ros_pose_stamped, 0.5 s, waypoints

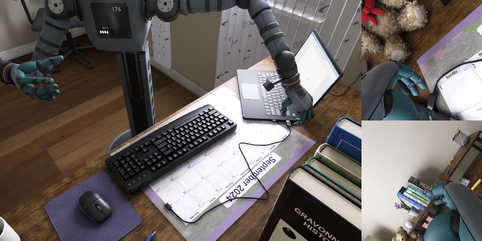R 435 -67 330, -20 97 17, 98 20 2, 96, tips 15 -12 123, 21 106 124, 4 106 125, -13 107 122, -28 104 102. L 275 642 43, -18 -1 -98, -67 -73 13, 36, tips 15 -21 125, 21 -75 126, 4 -69 120, -12 -78 114, -23 -57 97. Camera 1006 296 725, -71 -5 -70, -6 100 -1
right_pose: {position: {x: 0.4346, y: -0.0675, z: 0.3305}, orientation: {x: -0.402, y: -0.502, z: -0.490, w: 0.588}}
right_gripper: {position: 0.0960}
right_thumb: {thumb_x: 0.0149, thumb_y: -0.0120, thumb_z: 0.1231}
right_index: {index_x: 0.0211, index_y: 0.1056, index_z: 0.1242}
right_middle: {middle_x: 0.0039, middle_y: 0.1063, middle_z: 0.1253}
right_ring: {ring_x: -0.0126, ring_y: 0.1067, ring_z: 0.1216}
right_little: {little_x: -0.0282, little_y: 0.1043, little_z: 0.1022}
left_pose: {position: {x: 0.2748, y: 0.6417, z: 0.0432}, orientation: {x: 0.927, y: -0.365, z: -0.083, w: 0.036}}
left_gripper: {position: 0.0358}
left_thumb: {thumb_x: 0.0149, thumb_y: -0.0212, thumb_z: 0.1247}
left_index: {index_x: 0.0209, index_y: -0.0749, index_z: 0.1255}
left_middle: {middle_x: 0.0043, middle_y: -0.0691, middle_z: 0.1197}
left_ring: {ring_x: -0.0118, ring_y: -0.0777, ring_z: 0.1141}
left_little: {little_x: -0.0229, little_y: -0.0566, little_z: 0.0972}

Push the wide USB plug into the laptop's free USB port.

right_pose: {position: {x: 0.4348, y: -0.0681, z: 0.3305}, orientation: {x: -0.401, y: -0.502, z: -0.491, w: 0.588}}
left_pose: {position: {x: 0.2726, y: 0.6417, z: 0.0452}, orientation: {x: 0.846, y: -0.526, z: -0.070, w: 0.045}}
left_gripper: {position: 0.0380}
left_thumb: {thumb_x: 0.0149, thumb_y: -0.0213, thumb_z: 0.1247}
left_middle: {middle_x: 0.0043, middle_y: -0.0741, middle_z: 0.1247}
left_ring: {ring_x: -0.0118, ring_y: -0.0852, ring_z: 0.1186}
left_little: {little_x: -0.0229, little_y: -0.0621, little_z: 0.1021}
